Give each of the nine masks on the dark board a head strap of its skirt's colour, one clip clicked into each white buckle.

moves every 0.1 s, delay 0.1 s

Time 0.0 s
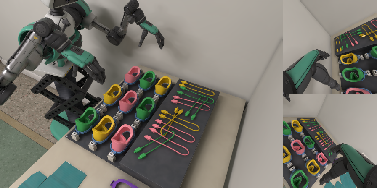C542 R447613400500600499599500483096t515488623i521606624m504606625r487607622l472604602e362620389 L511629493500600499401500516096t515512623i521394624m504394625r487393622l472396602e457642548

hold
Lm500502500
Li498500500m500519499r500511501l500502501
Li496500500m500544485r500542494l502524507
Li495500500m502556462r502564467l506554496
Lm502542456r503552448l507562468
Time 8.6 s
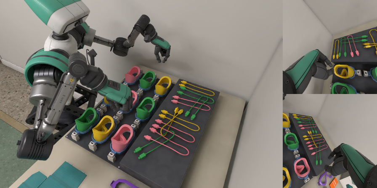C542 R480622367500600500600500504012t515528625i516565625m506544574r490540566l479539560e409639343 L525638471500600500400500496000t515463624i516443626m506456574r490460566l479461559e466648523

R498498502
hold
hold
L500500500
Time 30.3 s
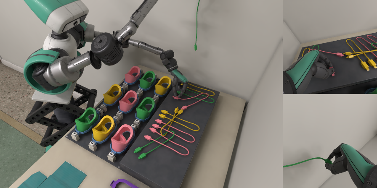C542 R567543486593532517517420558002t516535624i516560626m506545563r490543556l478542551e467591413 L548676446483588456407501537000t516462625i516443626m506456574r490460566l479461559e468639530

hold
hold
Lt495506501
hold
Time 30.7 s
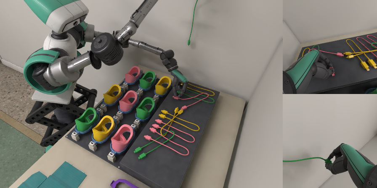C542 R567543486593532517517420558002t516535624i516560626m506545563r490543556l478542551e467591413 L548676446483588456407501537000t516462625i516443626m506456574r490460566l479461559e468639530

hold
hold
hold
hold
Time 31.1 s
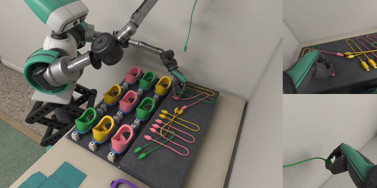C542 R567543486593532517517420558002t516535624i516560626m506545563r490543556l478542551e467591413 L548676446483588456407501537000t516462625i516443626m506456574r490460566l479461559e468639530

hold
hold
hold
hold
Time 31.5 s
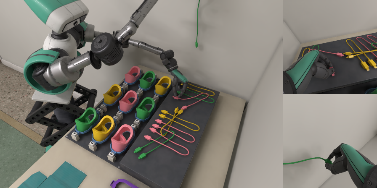C542 R567543486593532517517420558002t516535624i516560626m506545563r490543556l478542551e467591413 L548676446483588456407501537000t516462625i516443626m506456574r490460566l479461559e468639530

hold
hold
R500503496500502502500t503519492i503479491 L500502501t496510500i500497500
R497507490501505504500t503517494i503482493 L501495502t496516500i499492500
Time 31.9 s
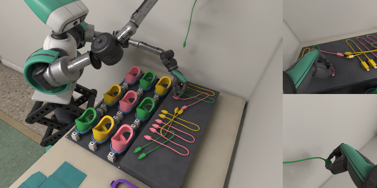C542 R567544485593533516518420558002t516535624i515560626m507545563r490543556l478542551e467591412 L548676446483588456407501537000t516463624i516442625m506456574r490460566l479461559e468639530

R492512480502510507500t503515495i503484494 L503480505t497522500i499488500
R486516472504513509500t503514496i503486495 L504465506t500512500
R482519465505516511500t502513496i502486495 L504456507499500500500t502501500
R481521462506517513500t502513496i502487496e495502471 L502456508499499500500t503495500e503478505
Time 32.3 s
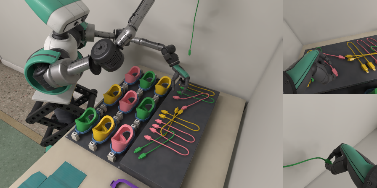C542 R563550474591542503535420549003t516534624i516559626m506545563r490543556l478542551e467593402 L549665448483588456407501537022t513481625i515431626m506456574r490460566l479461559e469634531

R482523461507518513500t501512496i501488496e494500474 L499460512502495499500t502495500
R482523461507518513500 L495465518505489499500t501497500
R481524461507517513500 L488472525508481499500
R481524460508516514500t502511497i502488496 L482478531510475499500
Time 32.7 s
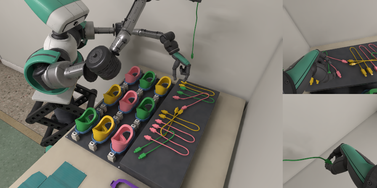C542 R555560458581557488558424529003t516534624i516560626m506545563r490543556l478542551e465594392 L547651455490591459403500523017t515476625i515431626m506456574r490460566l479461559e469625539

R482524460509516513500 L480484530511473499500
R482523459509516513500t501511497e493501482 L482490526511475500500
R482524459509516513500t501512496i502489496 L488502513508483500500
R482523458510515512500 L495514502505490501500
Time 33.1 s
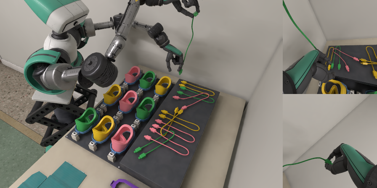C542 R548569441567571480573432505003t516534624i516560626m506545563r490543556l478542551e462596384 L541647465503595470400500491017t515476625i515431626m506456574r490460566l479461559e467619546

R483523459511515511500 L499524492
R483524459511514511500 L501529487
R483522462510513510500 L501532485
R485519466509511509500e490506482 L502531485500500499500i500501500e503510488
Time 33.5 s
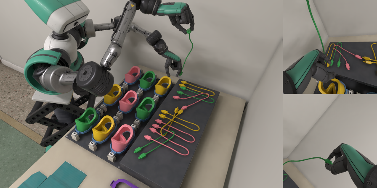C542 R540579425553582481580443481003t516534624i516560625m506545563r490543556l478542551e459600376 L541658461503596472401499488017t515476625i515431626m506456574r490460566l479461559e468623543

R489514476507508506500 L502529486
R494509486504505503500 L501526487
R497509495 L500519491
R499510498500501501500 L501511495
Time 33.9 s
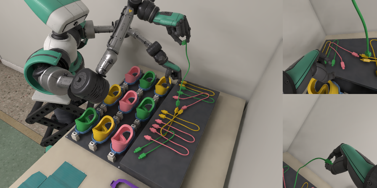C542 R537584418548586483581449471003t516534624i516560625m506545563r490543556l478542551e456601371 L542668456504596472401500487017t515476625i515431626m506456574r490460566l479461559e469627538

R499514499 L501504498
R499517500
R499517500 L499500500
R500516500
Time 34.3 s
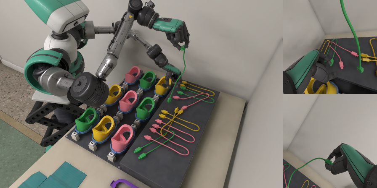C542 R537590418547586482581450471003t516534624i516560625m506545563r490543556l478542551e456605369 L542669455504596472401500487017t515476625i515431626m506456574r490460566l479461559e469627538

R500512499
R500509500499500499500
hold
hold
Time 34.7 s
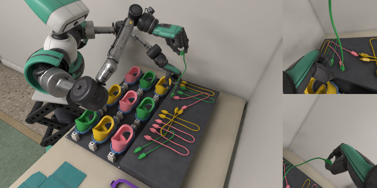C542 R537594418548586481581449471003t516534624i516560625m506545563r490543556l478542551e456607368 L542669455504596472401500487017t515476625i515431626m506456574r490460566l479461559e469627538

R499499500
hold
hold
hold
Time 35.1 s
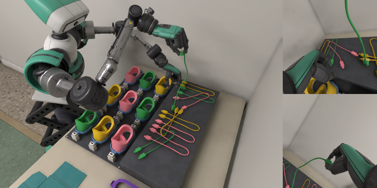C542 R537594418548586481581449471003t516534624i516560625m506545563r490543556l478542551e456607368 L542669455504596472401500487017t515476625i515431626m506456574r490460566l479461559e469627538

hold
R498499500
R497498500
hold
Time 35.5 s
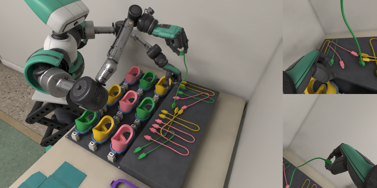C542 R537594418548586481581449471003t516534624i516560625m506545563r490543556l478542551e455607368 L542669455504596472401500487017t515476625i515431626m506456574r490460566l479461559e469627538

hold
hold
hold
hold
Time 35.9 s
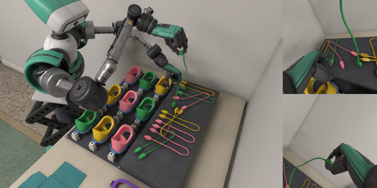C542 R536594418548586481581449471003t516534624i516560625m506545563r490543556l478542551e455606368 L542669455504596472401500487017t515476625i515431626m506456574r490460566l479461559e469627538

hold
hold
hold
hold
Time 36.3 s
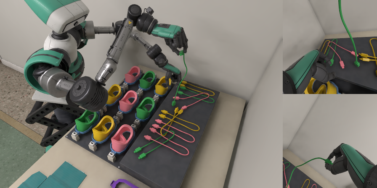C542 R536594418548586481581449471003t516534624i516560625m506545563r490543556l478542551e455606368 L542669455504596472401500487017t515476625i515431626m506456574r490460566l479461559e469627538

hold
hold
hold
hold
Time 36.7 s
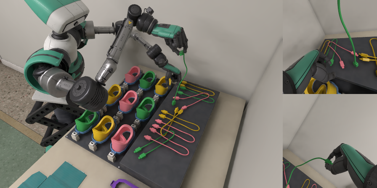C542 R536594418548586481581449471003t516534624i516560625m506545563r490543556l478542551e455606368 L542669455504596472401500487017t515476625i515431626m506456574r490460566l479461559e469627538

Rt500511497
hold
hold
hold
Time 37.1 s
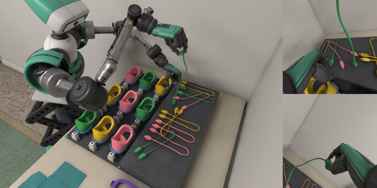C542 R536594418548586481581449471003t515534624i516560625m506545563r490543556l478542551e455606368 L542669455504596472401500487017t515476625i515431626m506456574r490460566l479461559e469627538

hold
L499501495500498500500
Rt502512496 L498502489499495499500
L495505480498490498500
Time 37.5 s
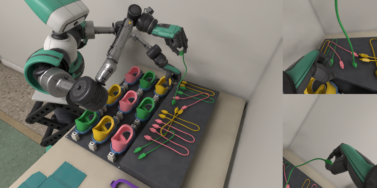C542 R536594418548586481581449471003t515534624i516560625m506545563r490543556l478542551e455606368 L542670453505596472401500485017t515476625i515431626m506456574r490460566l479461559e469628536

L494507474498487498500
L493509469497485497500
L494509468497485497500e501502464
L495508470498487497500
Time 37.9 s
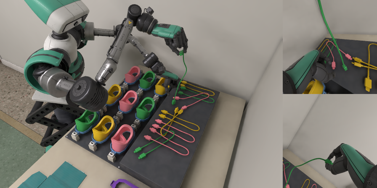C542 R536594418548586481581449471003t515534624i516560625m506545563r490543556l478542551e455606368 L540673442514594470406502466017t515476625i515431626m506456574r490460566l479461559e470629524

L497505474499490498500
L500504480499494498500
L503502485499497499500
Rt503511497 L504501490
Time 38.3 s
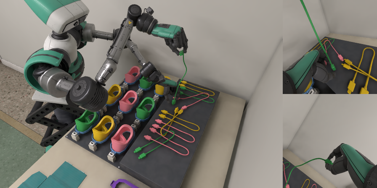C542 R536594418548586481581449471003t515534624i516560625m506545563r490543556l478542551e455606368 L540675433519594470410504456017t515476625i515431626m506456574r490460566l479461559e469630513

L503500493
L502500496
hold
hold
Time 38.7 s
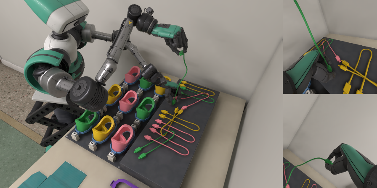C542 R536594418548586481581449471003t516534624i516560625m506545563r490543556l478542551e455606368 L541676431519594470410504456017t515476625i515431626m506456574r490460566l479461559e469630510

hold
L500500503501500500500
L500500505502501500500
L500500506503501500500
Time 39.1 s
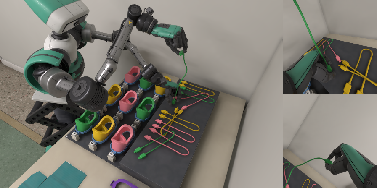C542 R536594418548586481581449471004t516534624i516560625m506545563r490543556l478542551e455606368 L541676432518594471410504457017t515476625i515431626m506456574r490460566l479461559e469630511

L500500505503501500500
hold
hold
hold
Rt501513496 Lt500494500i500505500
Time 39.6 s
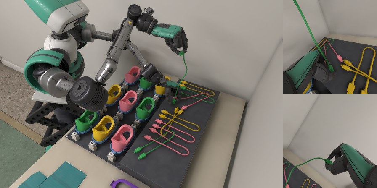C542 R536594418548586481581449471004t516534624i516560625m506545563r490543556l478542551e455606368 L541676433518595473410505458017t515476625i515431626m506456574r490460566l479461559e469630511

hold
Lt500494500i500506500
Lt500495500i500506500
Lt500495500i500506500
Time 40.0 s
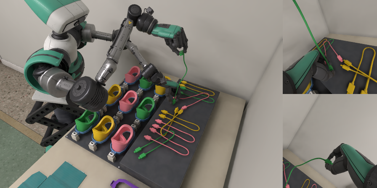C542 R536594418548586481581449471003t516534624i516560625m506545563r490543556l478542551e455606368 L541676433518595473410505458007t515469625i516438626m506456574r490460566l479461559e469630511

Lt500495500i501506500
Lt500497499i500503499
Lt500493497i501508497m500500498r500500498l500500499
Lt501488495i502512495m500500497r500500497l501500497
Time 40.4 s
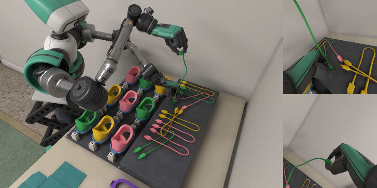C542 R536594418548586481581449471003t516534624i516560625m506545563r490543556l478542551e455606368 L541676433518595473410505458004t515468625i516440626m506456574r490460566l479461559e469630511

Lt501486495i502513495
L500497501i502512496m500500497r500500497
L500492501m500500497r500500497l501500498
L502482505m500500497l500500498
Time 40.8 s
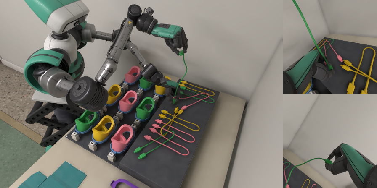C542 R536594418548586481581449471003t516534624i516560625m506545563r490543556l478542551e455606368 L541675434518595473410505458003t515467624i516441625m506456570r490460562l479461556e469630512

L505471510m500500497r500500497l500500498e502484508
L508467513m500500497r500500497l500500498
L507471512
L505482509t502487496m500500497r500499497l500499498
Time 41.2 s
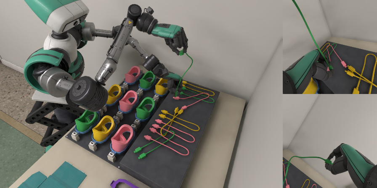C542 R536594418548586482581449471003t516534624i516560625m506545563r490543556l478542551e455606368 L544664438518595473410505458003t515467624i516441625m506456567r490460559l479461554e470624515

R500500500
hold
Lm500499498r499499499l500499499
hold
hold
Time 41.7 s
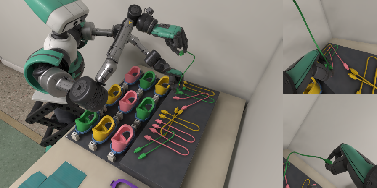C542 R536594418548586481581449471003t516534624i516560625m506545563r490543556l478542551e455606368 L544661439518595473410505458004t515467624i516441625m506455564r490458557l478459552e470623515

Lm500500499r500499499l500499499 B494501500
B484503499
B471506498
B459508496
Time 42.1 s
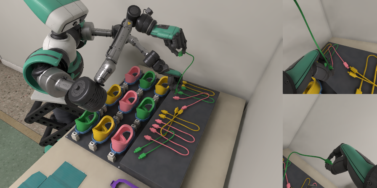C542 R532595418547586481581449471003t516534624i516560625m506545563r490543556l478542551e450606369 L540662439517595473409505458004t515467624i516441625m506455563r490458556l478458551e464623516

L495495501 B449510496
L496497501500500499500 B441512495
B435513495
B432514495
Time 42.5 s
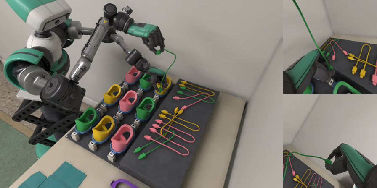C542 R508594420547586481580449470003t516534624i516560625m506545563r490543556l478542551e426606371 L516662441518595473409506459004t515467624i516441625m506455563r490458556l478458551e442623519

B430514495
B431514495
B434513495
B441512495
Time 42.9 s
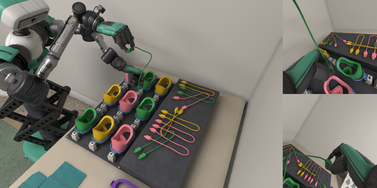C542 R479594423547586480580449469003t516534624i516560625m506545563r490543556l478542551e397606376 L487661444518595473408506460004t515467624i516441625m506455563r490458556l478458551e415623523

B448510495
B458508496
B468506498
B481504499
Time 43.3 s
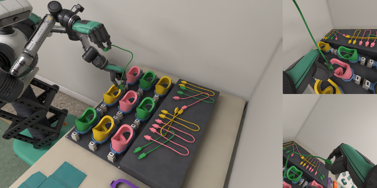C542 R460593425547586480579448468003t516534624i516560625m506545563r490543556l478542551e378606378 L469661446518594472408506461004t515467624i516441625m506455563r490458556l478458551e398623525

hold
hold
hold
hold
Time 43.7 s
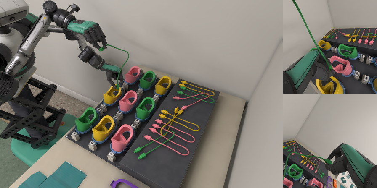C542 R459594425547586480580449468003t516534624i516560625m506545563r490543556l478542551e376606379 L468662446517595473408506462004t515467624i516441625m506455563r490458556l478458551e396623526

hold
L498497500
hold
hold
